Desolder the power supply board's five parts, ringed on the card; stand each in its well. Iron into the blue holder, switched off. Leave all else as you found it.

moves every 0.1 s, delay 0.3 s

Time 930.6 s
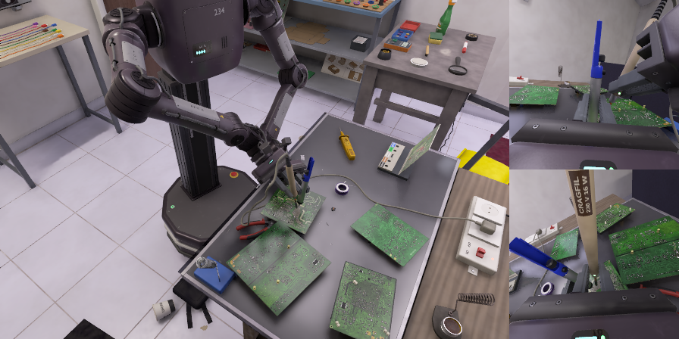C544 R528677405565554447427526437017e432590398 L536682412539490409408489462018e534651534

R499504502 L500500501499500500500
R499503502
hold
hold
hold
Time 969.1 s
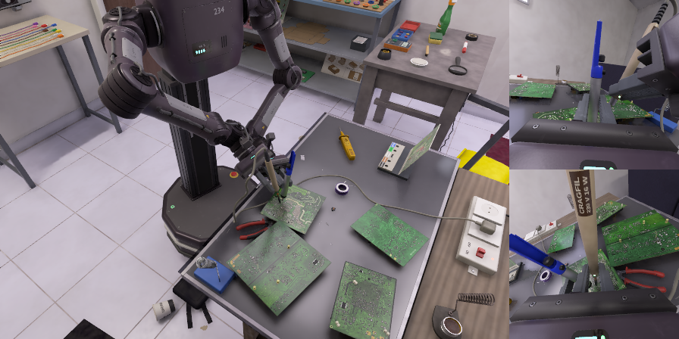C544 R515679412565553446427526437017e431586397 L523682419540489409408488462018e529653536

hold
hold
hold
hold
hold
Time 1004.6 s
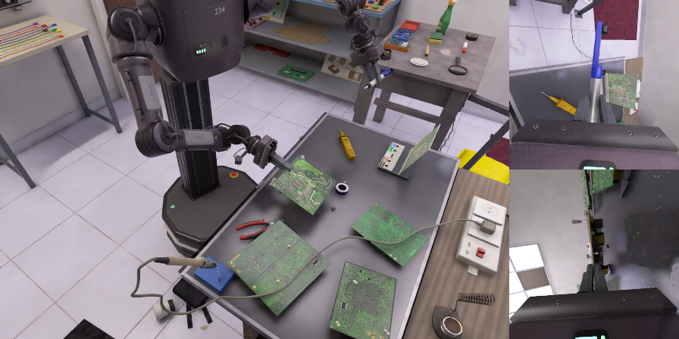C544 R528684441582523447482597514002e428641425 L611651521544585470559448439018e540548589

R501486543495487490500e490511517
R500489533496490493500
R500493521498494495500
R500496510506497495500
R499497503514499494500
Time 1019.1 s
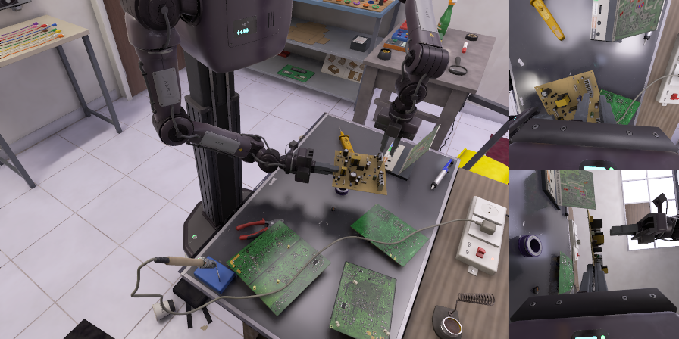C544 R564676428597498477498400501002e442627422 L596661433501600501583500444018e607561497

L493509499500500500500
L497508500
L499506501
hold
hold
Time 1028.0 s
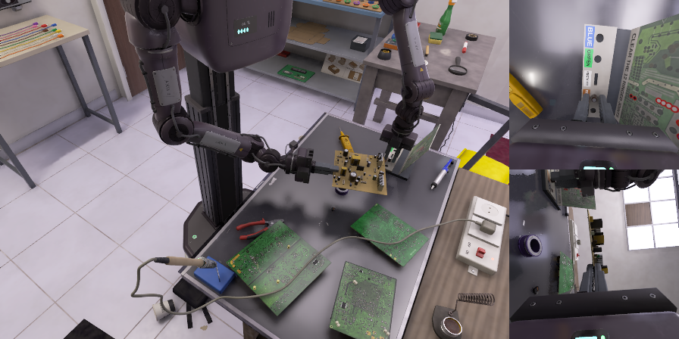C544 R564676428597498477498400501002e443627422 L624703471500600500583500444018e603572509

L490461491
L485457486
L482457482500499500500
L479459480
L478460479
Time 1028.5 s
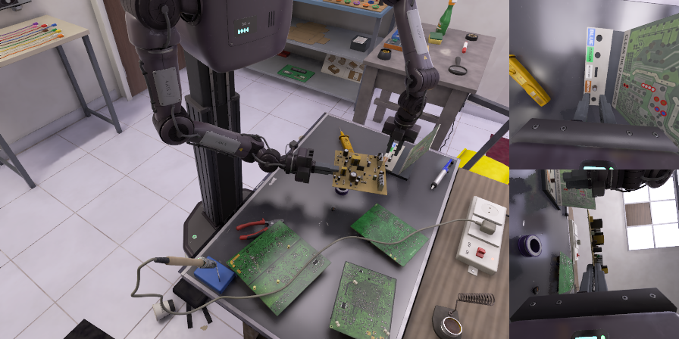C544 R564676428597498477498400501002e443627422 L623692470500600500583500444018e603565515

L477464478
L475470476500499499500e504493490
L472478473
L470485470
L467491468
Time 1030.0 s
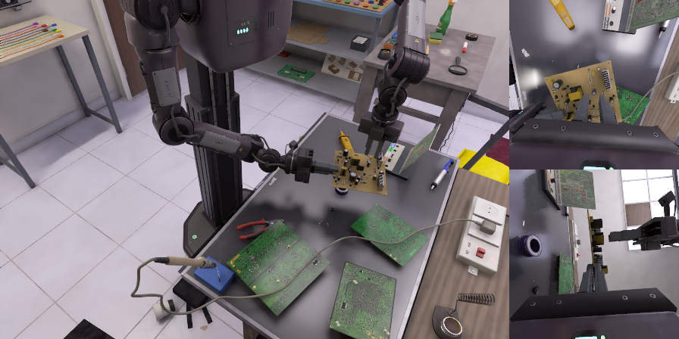C544 R564676428597498477498400501002e443627423 L588664433501600499584499446018e606563497

hold
L499505500e500500496
L499510500500499500500e500501495
L499511499
L499509500
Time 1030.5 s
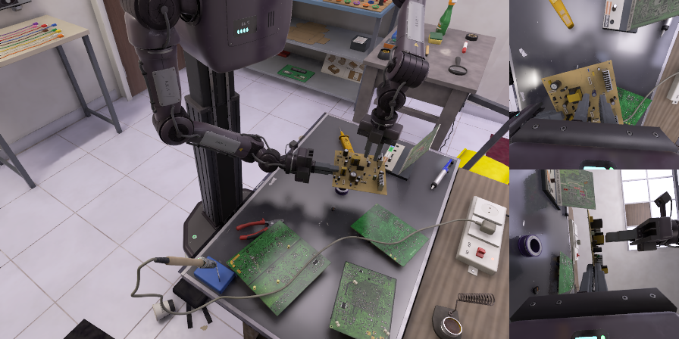C544 R564676428597498477498400501002e443627423 L588667433501600499584499446018e606564496

L498507501
L498505500
hold
hold
L499499500500500500495
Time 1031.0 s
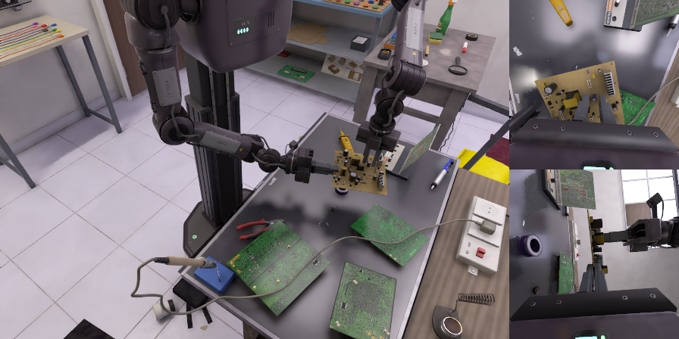C544 R564676428597498477498400501002e443626423 L588672433501600499585499447018e606565494

hold
hold
L498499501500500499495
hold
L499499500500500500497
L499499500
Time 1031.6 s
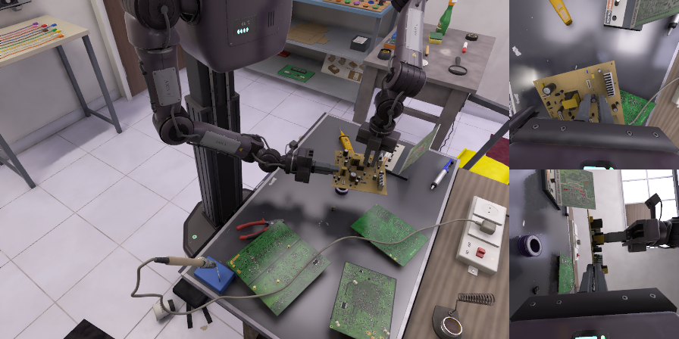C544 R564676428597498477498400501002e443626423 L588673433501600499585499447010e606565494

hold
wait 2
L499497500
L499494500
L499493500
L498495500
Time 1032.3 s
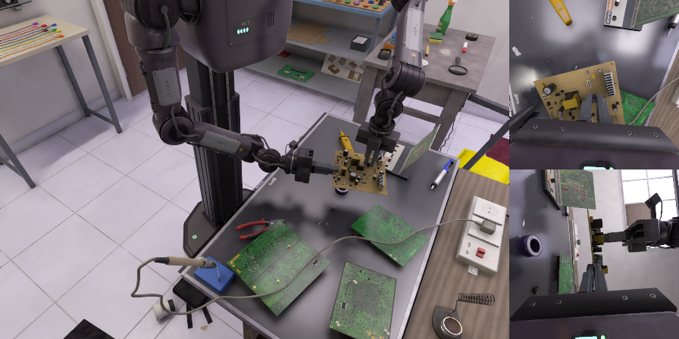C544 R564676428597498477498400501002e443626423 L588673433501600499585499447009e606565494

L498497500
hold
hold
L499486501
L502476504500501500500
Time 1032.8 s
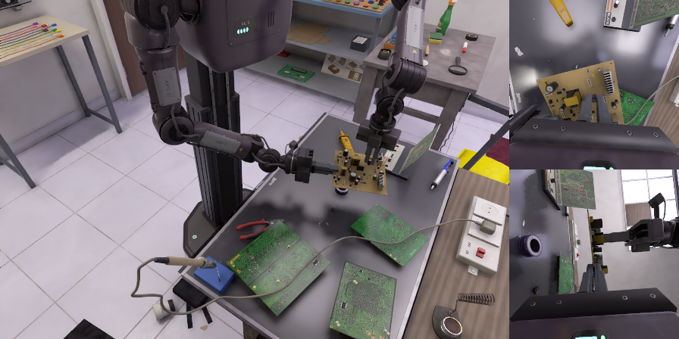C544 R564676428597498477498400501002e443627423 L588670433501600499585499447009e606565495

L513481517500503500500
L525492531500505500500
L531500539500507500500
L533503541500507500500
L533504540500507500500
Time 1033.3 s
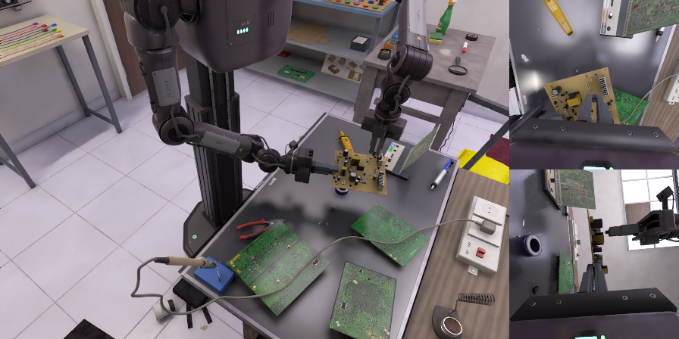C544 R563676428597498477498400501002e443626423 L592663438501600499583499444009e606561500

L533505540501508500500
L532509539501508499500
L532513538500507499500
L531519537500507500500
L530524536500507500500
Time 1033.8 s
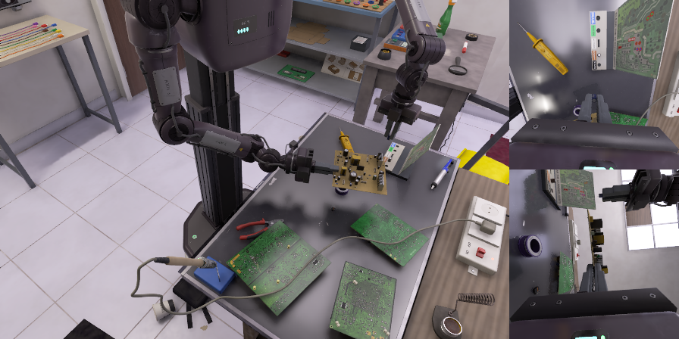C544 R564676428597498477498400501002e443626423 L611666460500600500574499433009e602558521

L528527534500507500500
L528528533500508499500e502504495
L526527531500508499500e504505490
L524524528500506499500
L517520522500504499500
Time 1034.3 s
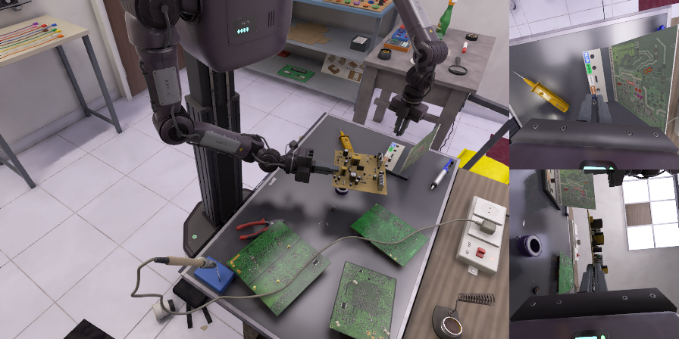C544 R564676428597498477498400501002e443626422 L628679481500600500564500423009e599558527

L510517514500503500500
L505515507
L501515502
L499513501500500499500
L499510501
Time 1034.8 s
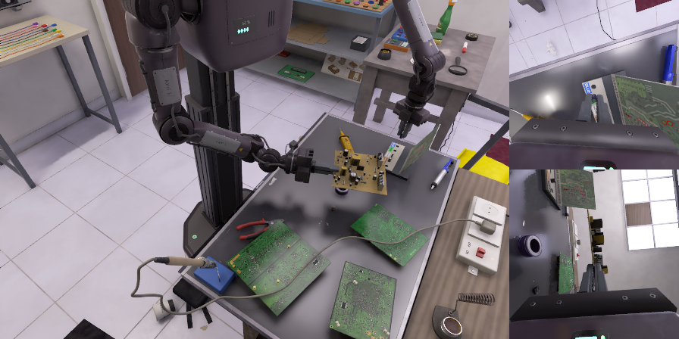C544 R564676428597498477498400501002e443626422 L639692493500600500556500417009e601563522

L499505500
hold
hold
L498503500
L498507501
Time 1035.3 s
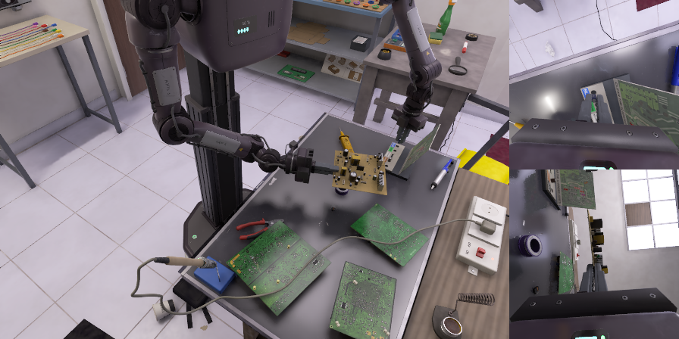C544 R564676428597498477498400501002e443626422 L639698493500600500556500417009e602567518

L498507501
L499505500
L499504500
L499504500
L499504500
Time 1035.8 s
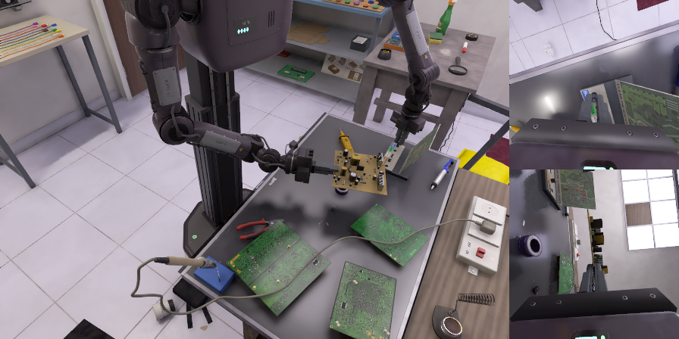C544 R564676428597498477498400501002e443626422 L639701493500600500556500417009e602568517

L499503500
L499501501
hold
hold
L499499500500500500509
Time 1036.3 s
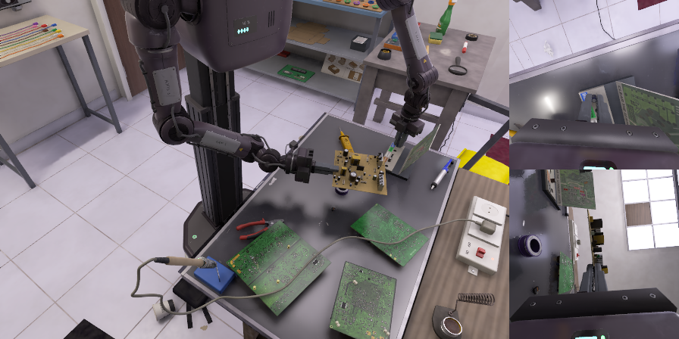C544 R564676428597498477498400501002e443626422 L639704493500600500556500417009e602571515

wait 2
L498499500
L498496500
L498486500
L497474498500501500500
L491465488500505500500
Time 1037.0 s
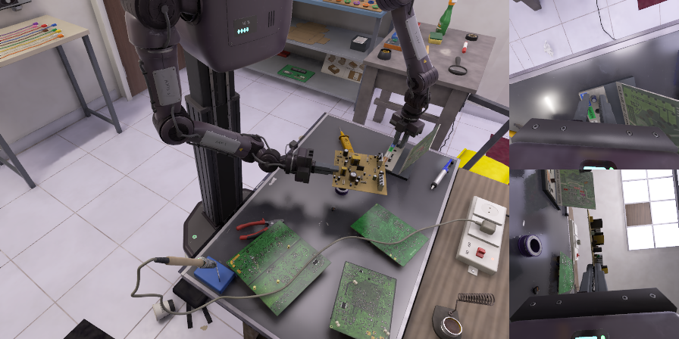C544 R564676428597498477498400501002e443626422 L639704493500600500556500417018e602571514

L484461478500509500500
L479462472500511500500
L476463469500512500500
L476464467500512500500
L476465467500512500500
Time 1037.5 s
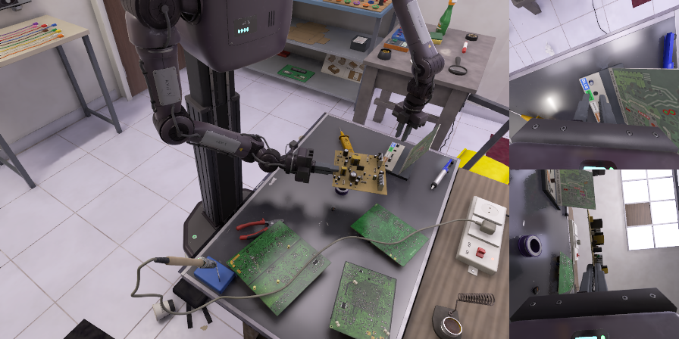C544 R564676428597498477498400501002e443626423 L636690488500600500550499413018e601562522

L475467466500513500500e503493496
L474471465500513500500e505494490
L473477463501512500500e508497482
L471483461501512500500e510499475
L470490459500512500500
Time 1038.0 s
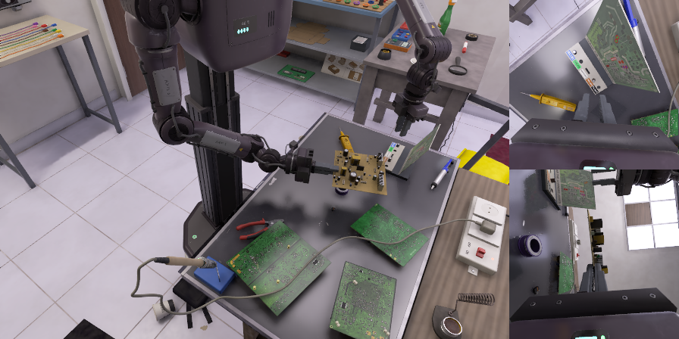C544 R564676428597498477498400501002e443627422 L623670470501600499528499404018e600557526

L469495458500512500500
L468498458500512500500
L467498457500513499500
L468498457500512499500
L469498458499511500500e501501455
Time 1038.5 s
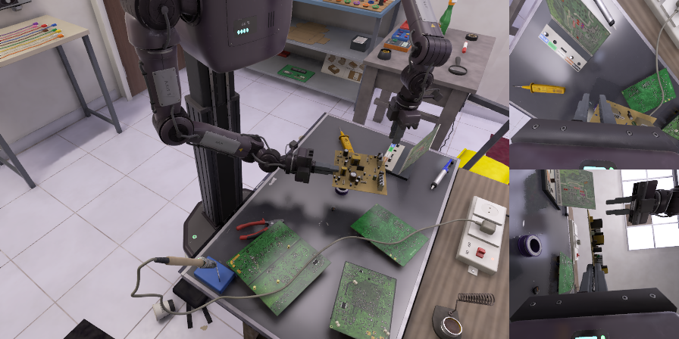C544 R564676428597498477498400501002e443627422 L608662447501600500505500400018e605556512

L473498463500510500500
L478499470500509500500
L485503482500506500500
L492507491
R499498501 L496509497499501500500
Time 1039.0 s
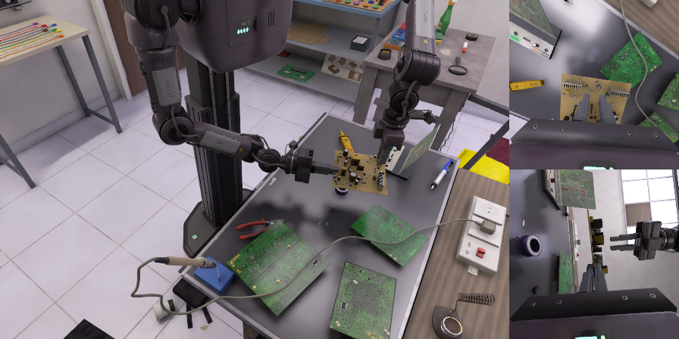C544 R564676428597498477498400501002e443626423 L592662424502600499482500402018e607558487

L498509500
hold
L499500500
L499499500
hold
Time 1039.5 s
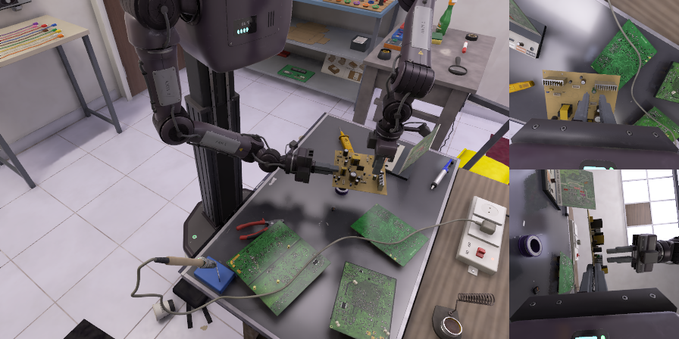C544 R564676428597498477498400501002e443626423 L588666418502600499476499403018e606561481

L499500501
L499505501500499500500
L499510501
L499511500
L499509500500499499500
L499507500
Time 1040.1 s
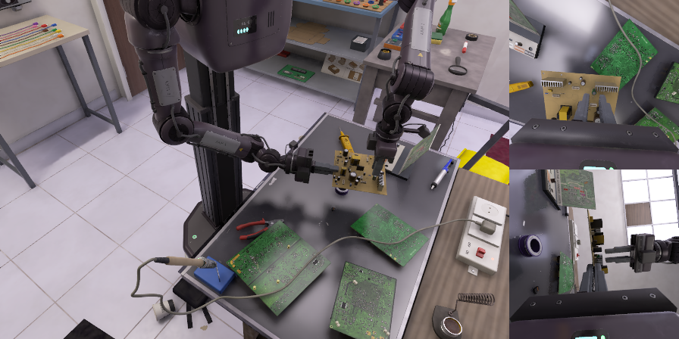C544 R563676428597498477498400501002e443626423 L588667418502600499477499403018e605562481

L498505500500500500500
L498502500
L499500500
hold
L499499501500500500495
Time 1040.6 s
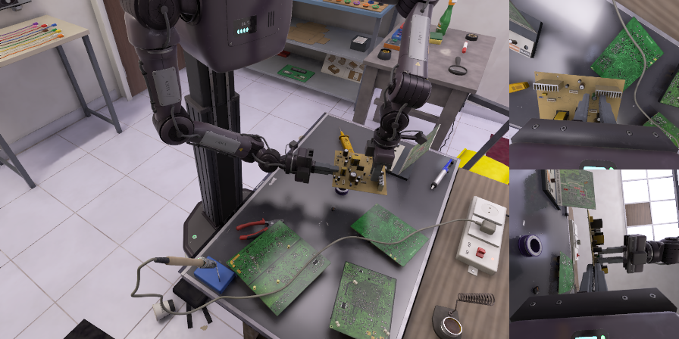C544 R564676428597498477498400501002e443626423 L588673418502600499478500402018e605564479

hold
hold
hold
L499499500500500500496
hold
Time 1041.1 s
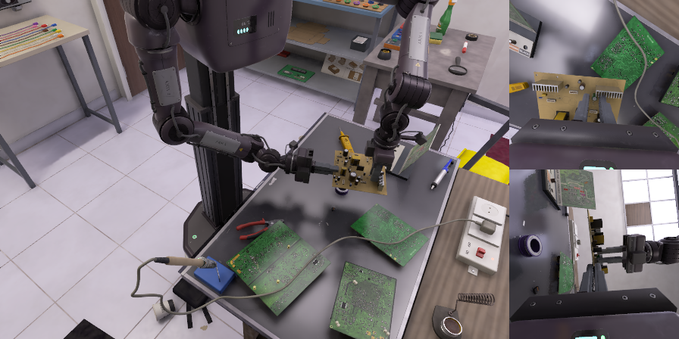C544 R564676428597498477498400501002e443626423 L588673419501600499478499402013e605564479

L499499500500500499497
hold
L499499500500500500500
hold
hold
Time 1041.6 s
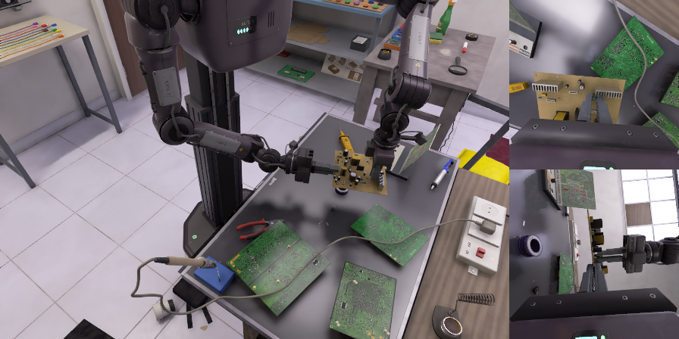C544 R564676428597498477498400501002e443626423 L588673418502600499478500402009e605564479

L499497500
L498494500
L498493500
L499494501
hold
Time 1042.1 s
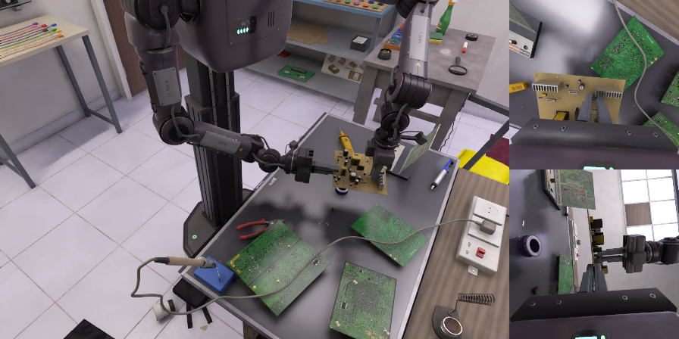C544 R564676428597498477498400501002e443626423 L588672418502600499478500402009e605564479

hold
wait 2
L498488501
L500478503500499500500
L509480515500495500500
L518490529500491500500
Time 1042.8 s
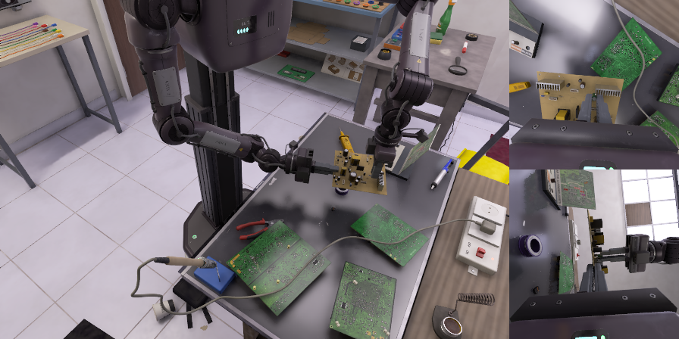C544 R564676428597498477498400501002e443626423 L588671418502600499478499402009e605563480

L525497538500488500500e503494536
L527501541500487500500e501494539
L527503541500487500500e498497539
L527504541500487500500e496496538
L527506540500487500500e494499535
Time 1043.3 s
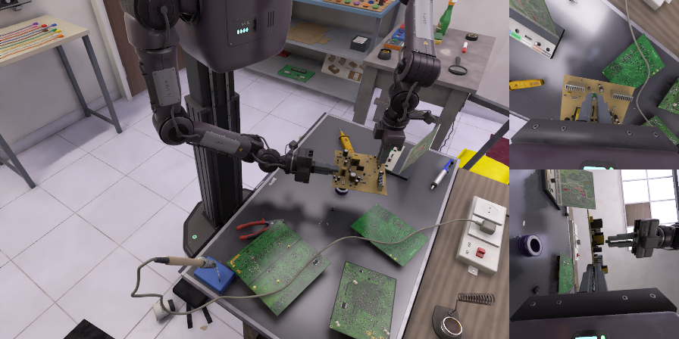C544 R564676428597498477498400501002e443627423 L595664430502600499490500400009e607559494

L526508540500487500500e493500531
L525513539500487500500
L525517538500487500500
L524521537501486500500
L523524535500486500500
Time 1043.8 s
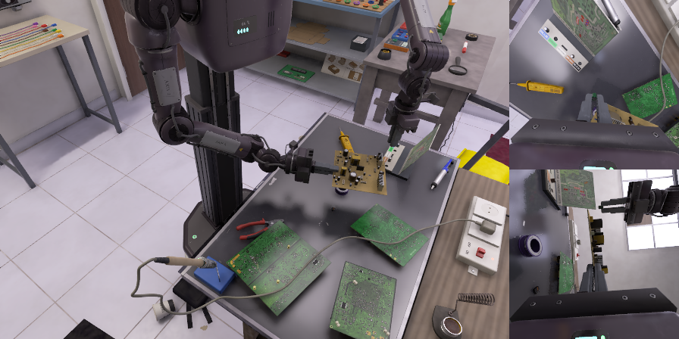C544 R564676428597498477498400501002e443627423 L611667453501600500516499401009e604557515

L522526535500487500500
L522526535500487500500
L521523532500488500500
L518520527500489499500
L512517518500492499500
